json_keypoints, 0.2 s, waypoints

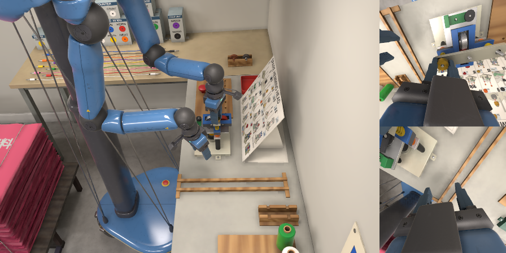R 354 -177 153, 19 18 -97, 68 -74 0, 60. L 413 -40 199, 0 0 -100, 39 92 0, 27. Base. Camera 453 -1087 1175, -10 71 -69, 99 6 -9
{"right": {"points": [330.8, -197.9, 268.6, 326.6, -147.4, 152.7, 380.7, -206.0, 152.6]}, "left": {"points": [413.0, -39.4, 318.6, 422.3, -17.9, 198.6, 404.0, -61.2, 198.6]}, "base": [0.0, 0.0, 0.000]}

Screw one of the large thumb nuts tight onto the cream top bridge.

{"right": {"points": [330.7, -197.9, 268.6, 326.5, -147.3, 152.8, 380.6, -206.0, 152.7]}, "left": {"points": [412.2, -39.4, 317.4, 419.8, -23.7, 197.4, 404.8, -55.3, 197.4]}, "base": [0.1, 0.0, 0.000]}
